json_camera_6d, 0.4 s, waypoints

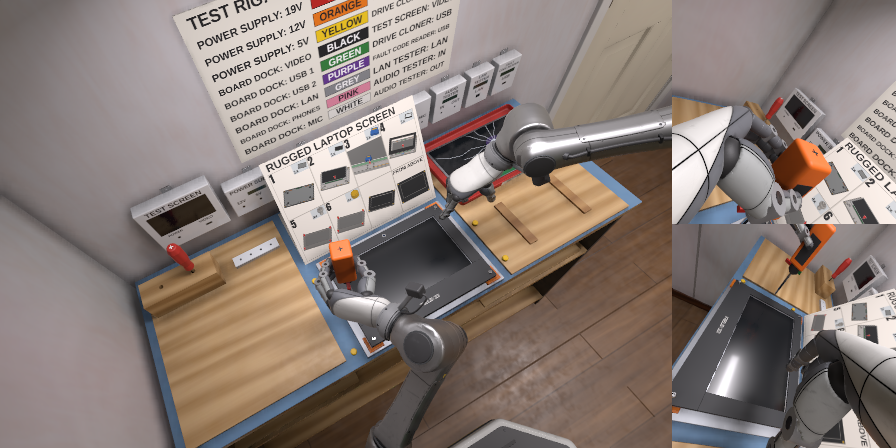R 302 -37 889, 23 46 86, -95 29 10, 71, tips 9 -10 133, 16 107 136, 6 47 80, -11 43 72. L 13 80 763, -13 -60 79, 98 -21 0, 36, tips 14 -23 134, 23 -74 135, 7 -75 135, -11 -75 131. Base. Camera 1726, -10 -52 -85
{"right": {"position": [0.302, -0.037, 0.889], "rotation": [0.199, 0.841, -0.503, -0.953, 0.285, 0.100], "gripper": 0.071, "thumb": [0.009, -0.010, 0.133], "index": [0.016, 0.107, 0.136], "middle": [0.006, 0.047, 0.080], "ring": [-0.011, 0.043, 0.072]}, "left": {"position": [0.013, 0.080, 0.763], "rotation": [-0.161, -0.770, -0.617, 0.978, -0.206, 0.003], "gripper": 0.036, "thumb": [0.014, -0.023, 0.134], "index": [0.023, -0.074, 0.135], "middle": [0.007, -0.075, 0.135], "ring": [-0.011, -0.075, 0.131]}, "base": [0.000, 0.000, 0.000]}

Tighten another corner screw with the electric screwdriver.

{"right": {"position": [0.303, -0.037, 0.889], "rotation": [0.199, 0.841, -0.503, -0.953, 0.286, 0.101], "gripper": 0.070, "thumb": [0.009, -0.010, 0.133], "index": [0.016, 0.112, 0.134], "middle": [0.006, 0.047, 0.080], "ring": [-0.011, 0.043, 0.072]}, "left": {"position": [0.058, 0.151, 0.719], "rotation": [-0.172, -0.768, -0.617, 0.971, -0.238, 0.024], "gripper": 0.021, "thumb": [0.015, -0.068, 0.115], "index": [0.022, -0.050, 0.127], "middle": [0.007, -0.064, 0.131], "ring": [-0.011, -0.069, 0.130]}, "base": [0.000, 0.000, 0.000]}
